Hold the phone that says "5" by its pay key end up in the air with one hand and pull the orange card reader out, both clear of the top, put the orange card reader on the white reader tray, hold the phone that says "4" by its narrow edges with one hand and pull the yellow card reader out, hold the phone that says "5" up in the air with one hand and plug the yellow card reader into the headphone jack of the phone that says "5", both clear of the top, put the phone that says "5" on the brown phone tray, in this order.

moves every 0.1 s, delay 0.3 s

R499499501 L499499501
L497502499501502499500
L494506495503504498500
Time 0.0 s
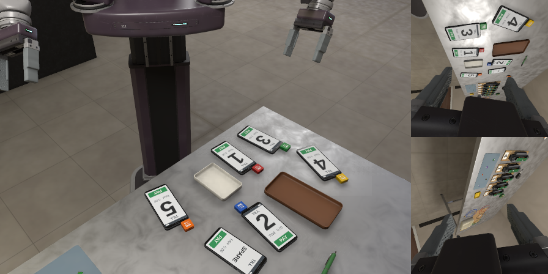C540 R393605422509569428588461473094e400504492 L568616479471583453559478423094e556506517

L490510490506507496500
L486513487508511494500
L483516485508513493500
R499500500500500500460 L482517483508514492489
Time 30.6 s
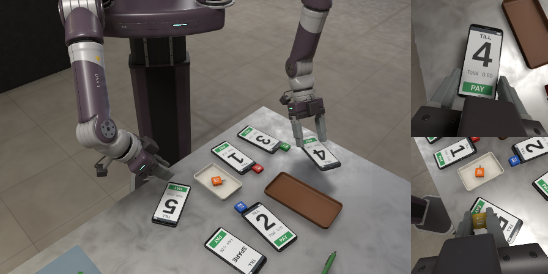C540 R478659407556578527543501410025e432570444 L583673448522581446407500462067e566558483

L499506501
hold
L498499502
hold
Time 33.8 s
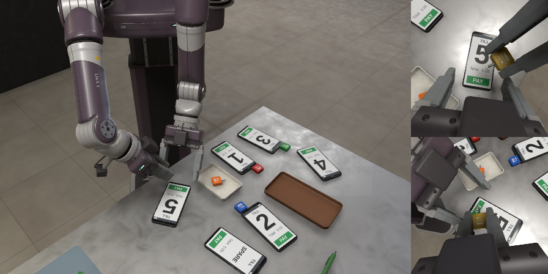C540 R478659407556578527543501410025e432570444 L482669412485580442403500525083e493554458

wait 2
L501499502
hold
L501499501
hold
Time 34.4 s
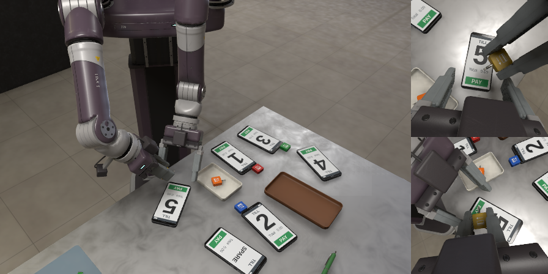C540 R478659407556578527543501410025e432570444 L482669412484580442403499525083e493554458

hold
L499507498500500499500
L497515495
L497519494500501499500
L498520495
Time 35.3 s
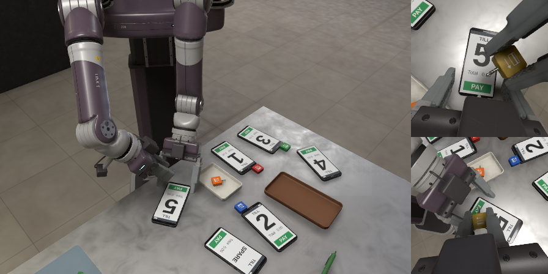C540 R478659407556578527543501410025e432570444 L481679408485580443403501526083e492565457

hold
L500499501500500500472
hold
hold
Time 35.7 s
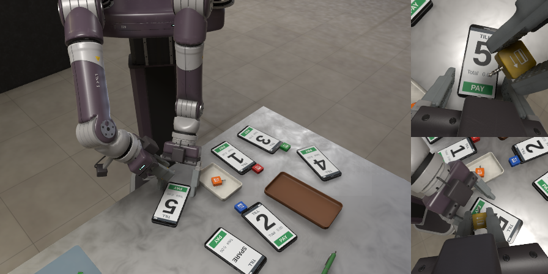C540 R478659408556578527543501410025e432570444 L481680408485580442403501526083e492566456

hold
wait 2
L500490500
L502479501
L508470507500503500500
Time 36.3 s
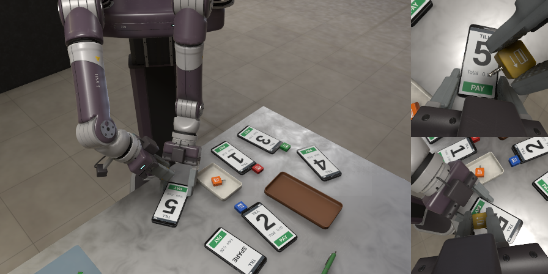C540 R478659407556578527543501410025e432570444 L481680408485580442403501526067e492566456

L516466515499507500500
L527475523499511500500
L535486529500513500500
L538491533500514501500
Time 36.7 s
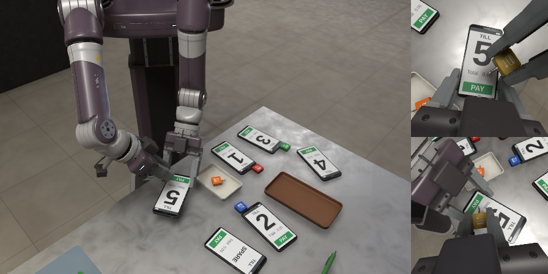C540 R478659407556578528543501410025e432570444 L485669412482580443405501531067e496554457

R501499502 L539492534500515501500
R507499507499498500500 L539492535500515500500
R516499512499496500500 L539492535500515500500
R526498519500494500500 L539492535500515500500
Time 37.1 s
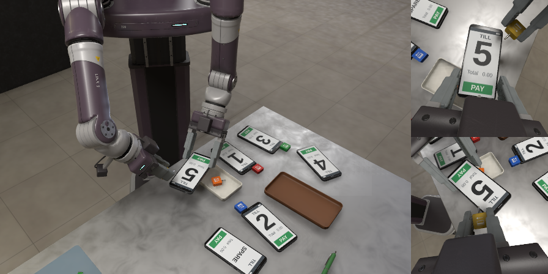C540 R478659408556578527543501410025e432570444 L501664425470580448414500551067e517549459

R534498524500491500500 L539491534500515500500
R535499525500491500500 L536492532500514500500
R533500524500491500500 L532494529500513500500
R524499518500493499500 L523495522500509500500
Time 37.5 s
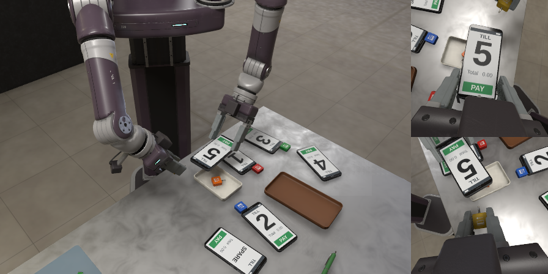C540 R489658415553579532552500414025e439568446 L517660440459580456428501569067e541545467

R515498512500496499500 L514496515500506500500
R506498506 L506498507
hold
hold
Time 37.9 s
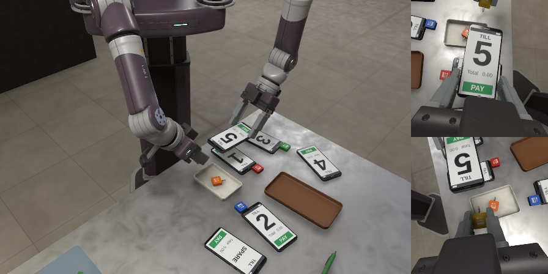C540 R500659423549579537560500420025e447569449 L528658450453580463439501579067e553543475

hold
L499498502
hold
R501499503500499500500
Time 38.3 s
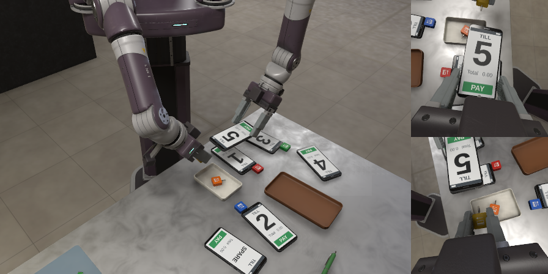C540 R501659423549578537560500420025e448569449 L529658450453580463439501579067e554543475

R506499506
R510499508500499501500
R511499508
R510499508
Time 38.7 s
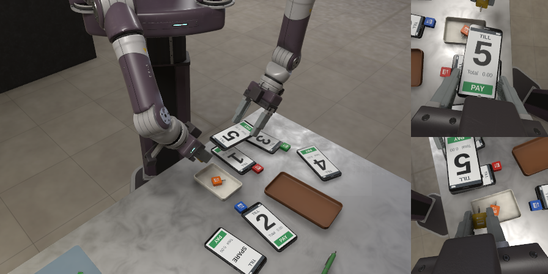C540 R502659424549578538561500421025e449569450 L529658451453580463439501579067e554543475

R506499507
R502498504
hold
R500499501
